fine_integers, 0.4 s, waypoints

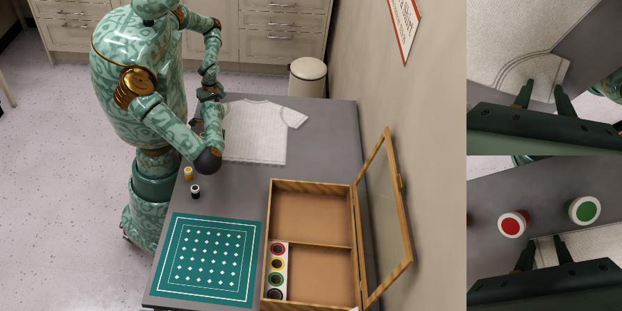R 268 -72 15, -1 -1 -100, -1 100 -1, 37. L 220 181 21, 0 0 -100, -84 -54 0, 42. Base. Camera 498 -1273 1261, -9 69 -72, 99 11 -1
26805,-7201,1518,114,-31281,130,3687,21970,18069,2072,-27537,15102,-64,4174,0,0,0

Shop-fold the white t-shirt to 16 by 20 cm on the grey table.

26835,-7197,1218,112,-31278,132,3687,21941,18074,1637,-27544,15102,-60,4174,-4,4,0
